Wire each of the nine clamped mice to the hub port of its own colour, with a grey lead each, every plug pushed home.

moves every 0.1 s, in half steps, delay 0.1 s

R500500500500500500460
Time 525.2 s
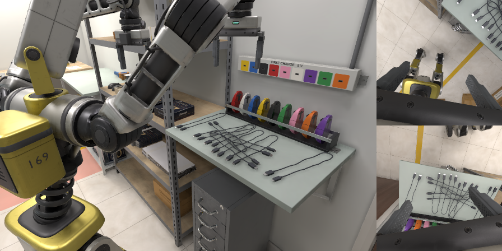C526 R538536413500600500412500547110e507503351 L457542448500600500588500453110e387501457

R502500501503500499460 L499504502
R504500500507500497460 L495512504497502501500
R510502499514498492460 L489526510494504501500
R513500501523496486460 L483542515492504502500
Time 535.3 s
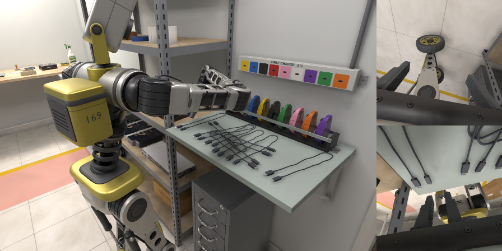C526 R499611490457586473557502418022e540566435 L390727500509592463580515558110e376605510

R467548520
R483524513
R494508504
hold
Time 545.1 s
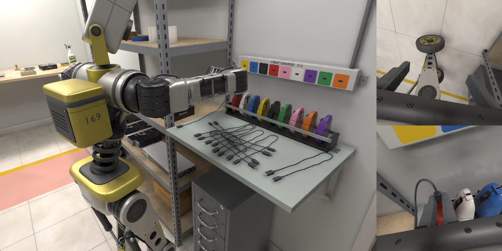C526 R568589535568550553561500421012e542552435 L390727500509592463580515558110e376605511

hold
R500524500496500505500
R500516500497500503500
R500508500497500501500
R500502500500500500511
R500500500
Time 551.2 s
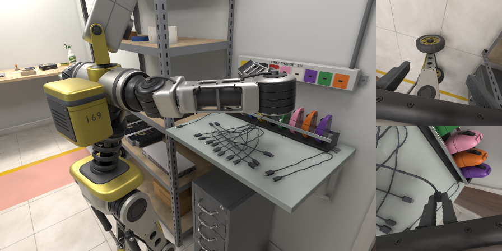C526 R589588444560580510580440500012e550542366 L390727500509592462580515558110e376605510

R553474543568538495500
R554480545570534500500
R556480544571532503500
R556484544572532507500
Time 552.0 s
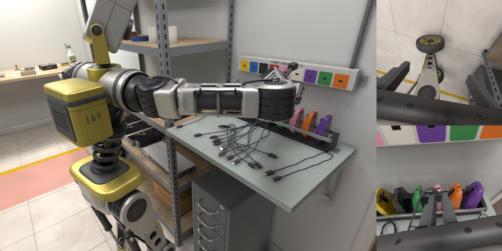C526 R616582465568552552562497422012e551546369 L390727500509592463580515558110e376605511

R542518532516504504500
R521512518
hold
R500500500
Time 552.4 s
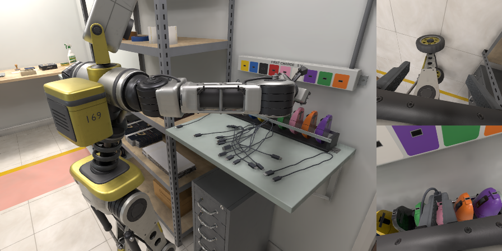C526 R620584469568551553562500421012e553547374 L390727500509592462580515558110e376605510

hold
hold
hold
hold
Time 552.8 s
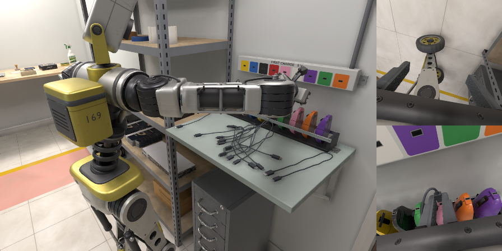C526 R620584469568551553562500421012e553547374 L390727500509592462580515558110e376605510

hold
hold
hold
hold
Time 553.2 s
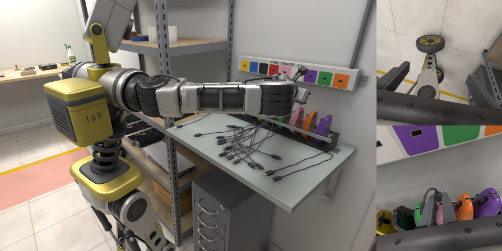C526 R620584469568551553562500421012e553547374 L390727500509592463580515558110e376605510

hold
hold
hold
hold
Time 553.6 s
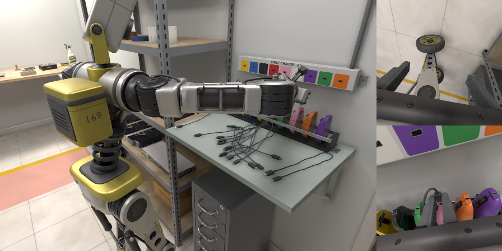C526 R620584469568551553562500421012e553547374 L390727500509592463580515558110e376605510

R500504500
R500510500
R502514501
R501514503
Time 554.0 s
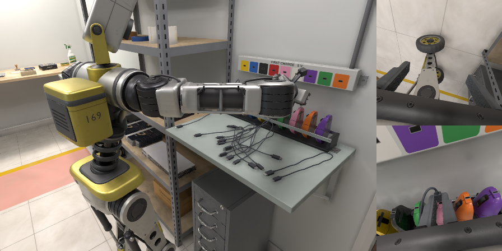C526 R620587469568551553562500421012e553547375 L390727500509592463580515558110e376605510

R500516500
R500520500499500502500
R500524500497502503500
R500530500496502505500
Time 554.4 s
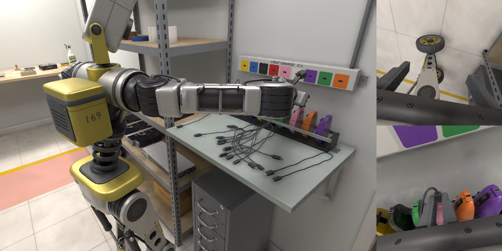C526 R620587469569550553561500421012e553548375 L390727500509592463580515558110e376605510

R500534500495500507500
R500534500
R500532500494500506500
hold
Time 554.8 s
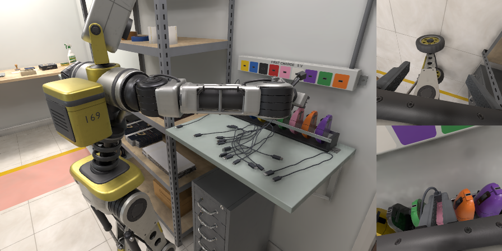C526 R620588469568551552561500421012e553548375 L390727500509592463580515558110e376605510

hold
R500524500496500505500
R500516500499500504500
R500508500499498502500
R500502500500498500511
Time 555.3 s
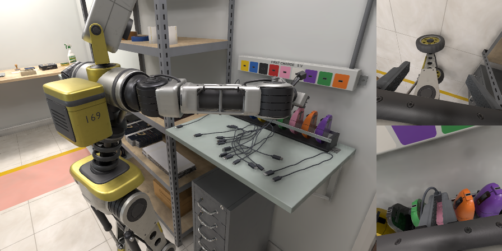C526 R620588469568551553561500421012e553548375 L390727500509592463580515558110e376605510

R500500500500500500500
hold
hold
hold
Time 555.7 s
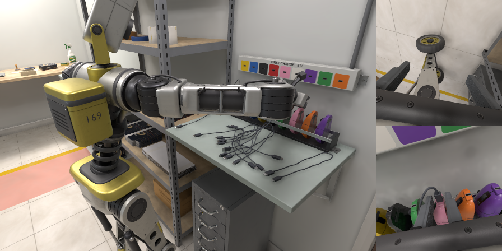C526 R620588469568551553561500421023e553548375 L390727500509592463580515558110e376605510

hold
R477486487
R451476478497506503500
R422482493489526517500e499480502
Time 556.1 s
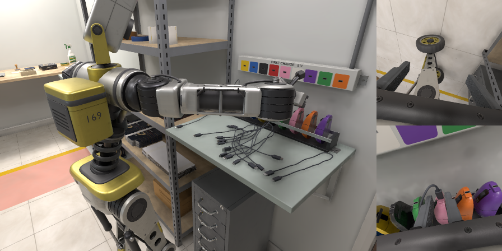C526 R613585465569553549557500418023e552548371 L390727500509592463580515558110e376605510

R403500516482546532500e514470560
R400516534481558542500e519466611
R407526541482566549500e513474634
R409528546487568553500e501484643
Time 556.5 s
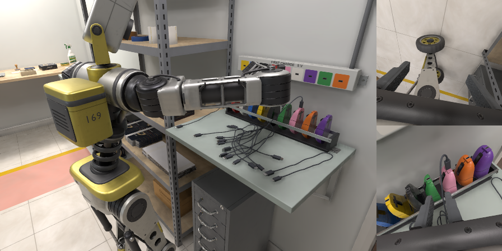C526 R594588471563576516523501403023e555542391 L390727500509592463580515558110e376605510

R408530547495568556500e490496626
R410530548502568554500e483506605
R411530546509566552500
R413530547516566550500
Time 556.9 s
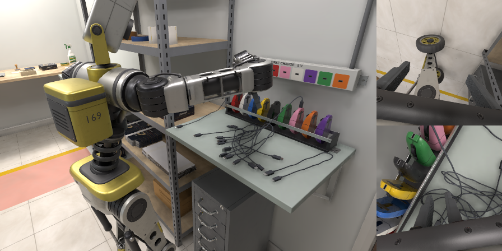C526 R574594482529595492471501404023e552543414 L390727500509592462580515558110e376605510

R415534548523566549500
R415544548529564544500
R419552547529558536500
R438552537520540522500
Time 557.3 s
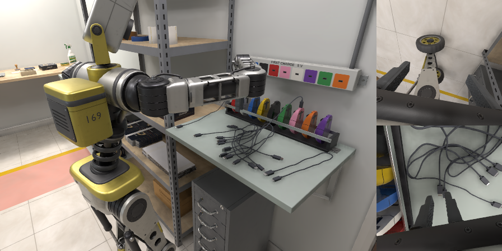C526 R556604492495600506430500428023e551551417 L390727500509592463580515558110e376605510

R457544525509518510500
R476526513
R492510504502500501500
hold
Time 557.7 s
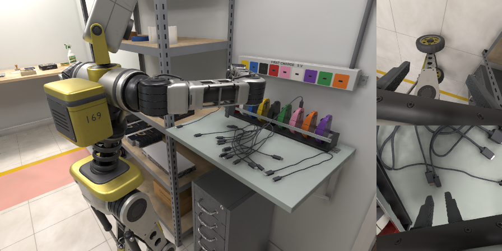C526 R550610496491599510425500434023e551555418 L390727500509592463580515558110e376605510

R503500499
hold
hold
R503512499511496510500
R503524499524494522500
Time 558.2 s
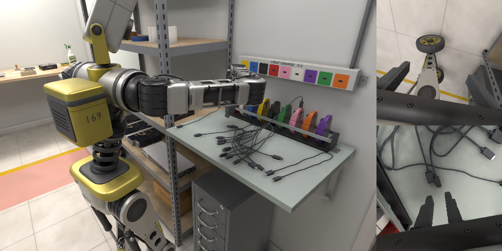C526 R550610496490599512425500434023e551556416 L390727500509592462580515558110e376605510

R504532495524494522500
R503532497518496515500
R500520500510498508500
R500506500
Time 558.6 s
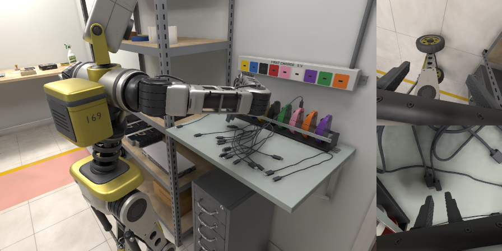C526 R551617495475593526428500431023e552562409 L390727500509592462580515558110e376605510

hold
hold
R494506506499500502494
R487514512499498502500
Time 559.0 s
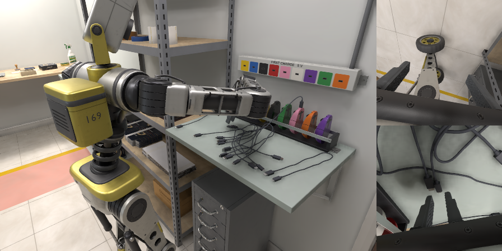C526 R550618496474593526428500431017e552562410 L390727500509592463580515558110e376605510

R487520512
R490524509
R494524504
R497520503
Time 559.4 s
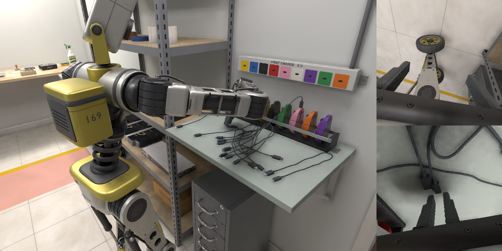C526 R548622497474593526428499430017e551565412 L390727500509592463580515558110e376605510

R497512497
R493504491
R491500488
R493498489
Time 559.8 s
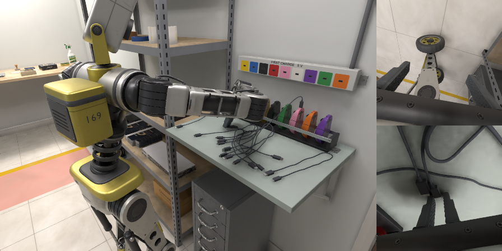C526 R546624496474593526428500430017e552565410 L390727500509592463580515558110e376605510

R502498488
R509498486
R512498485
R514498486
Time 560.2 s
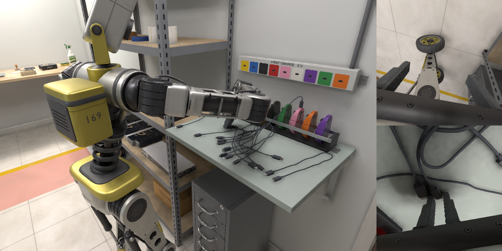C526 R548623493474593526428500430017e552565408 L390727500509592463580515558110e376605510

hold
hold
R500500500
R500500500500498500483
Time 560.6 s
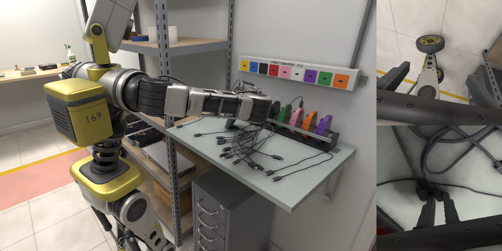C526 R549623492474593526428500430017e552565407 L390727500509592462580515558110e376605510

hold
hold
hold
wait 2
R495474496
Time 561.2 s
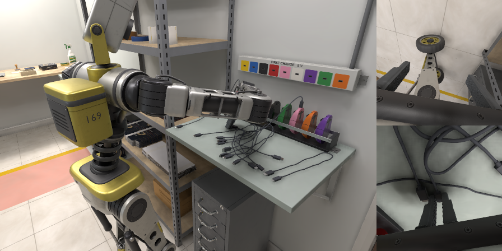C526 R549623492474593526429500430012e552565407 L390727500509592463580515558110e376605510

R488446491501498496500
R483422489509484480500
R480410491518470462500
R481408493522460451500
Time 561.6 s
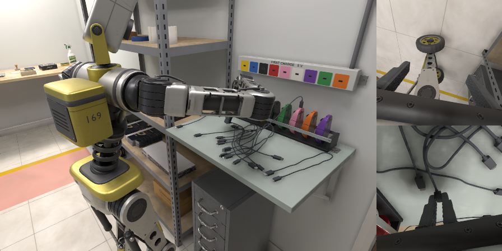C526 R546608490485594530439515423012e554558401 L390727500509592462580515558110e376605510

R485416499520456444500e506454479
R503424516516454440500e501458498
R520432533512454436500e500466517
R536448547507456434500e497474531
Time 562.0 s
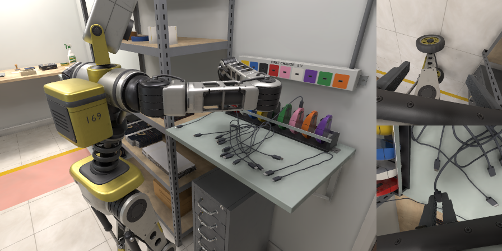C526 R546590493515589543482545412012e555549400 L390727500509592463580515558110e376605510

R548462556503460433500e495480538
R555470558499462434500e493482542
R557474559493464431500e491482542 Le499500504
R559480560489466430500e489486547
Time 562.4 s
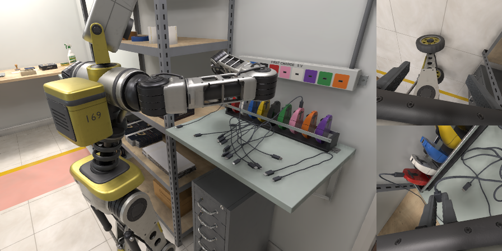C526 R556584504540577550526543413012e553545409 L390727500509592462580515558110e376605510

R561486560485470429500e487490548 Le499500504
R565494560482476432500e484492550
R567502561483480441500
R558510551488488464500
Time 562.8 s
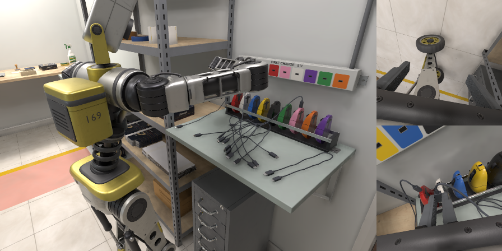C526 R569582518564556553558510419012e550544420 L390727500509592463580515558110e376605510

R543520535495496485500
R522516516
R507506505
hold
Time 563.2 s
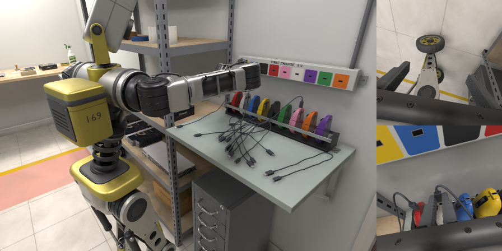C526 R577584524568550553562500421012e548546424 L390727500509592463580515558110e376605510

hold
R500500500
hold
hold
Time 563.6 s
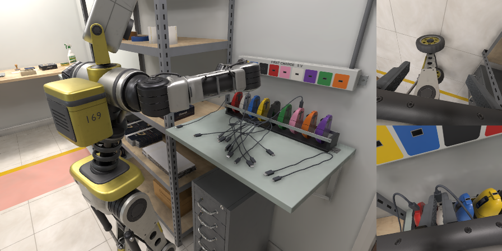C526 R577584524568551553562500421012e548546424 L390727500509592463580515558110e376605510

hold
hold
hold
hold
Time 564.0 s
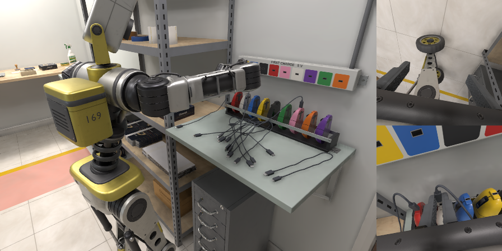C526 R577584524568551553561500421012e548546424 L390727500509592463580515558110e376605510

hold
hold
hold
hold
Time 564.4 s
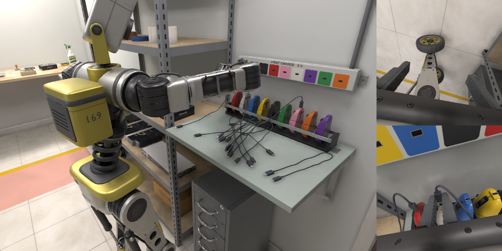C526 R577584524568551553561500421012e548546424 L390727500509592463580515558110e376605510

R500508500
R500514500
R500516500
R500516500
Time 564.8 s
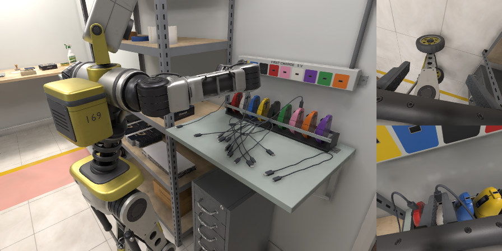C526 R577587524568551553561500421012e548547424 L390727500509592463580515558110e376605510

R500518500
R500524500499500504500
R500530500496500505500
R500536500494500506500
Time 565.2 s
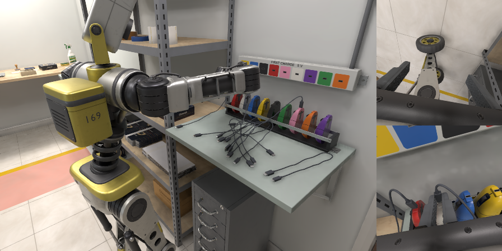C526 R577587524569549554561501421012e548548424 L390727500509592463580515558110e376605510

R500540500493500508500
R500544500
R500544500493500508500
hold
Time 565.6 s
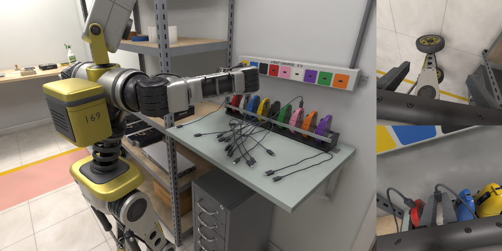C526 R577588524569550553561500421012e548549425 L390727500509592463580515558110e376605510

hold
hold
hold
hold
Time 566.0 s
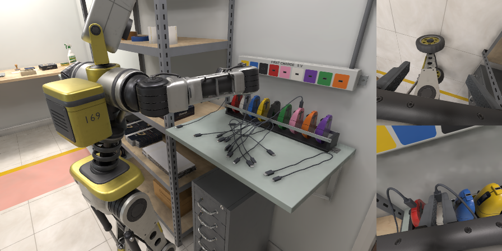C526 R577588524569550553561500421012e548549425 L390727500509592463580515558110e376605510

hold
R500528500495500507500
R500520500496500505500
R500510500497498503500
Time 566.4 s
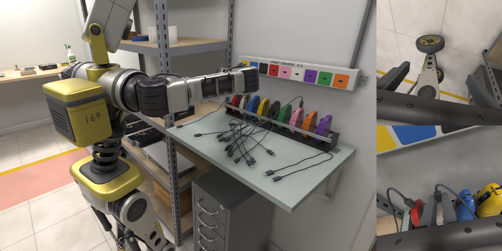C526 R577588524569550553561500421012e548549425 L390727500509592463580515558110e376605510

R500502500499498502511
R500500500
hold
hold
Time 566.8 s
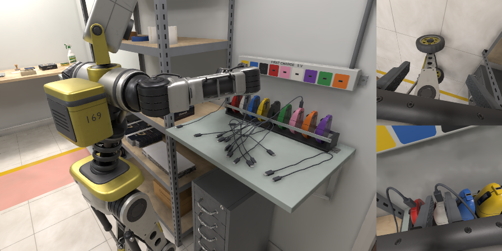C526 R577588524568550553561501421023e548548424 L390727500509592463580515558110e376605511

hold
R483488483e505482487
R465478462496500499500
R458482427481498499500
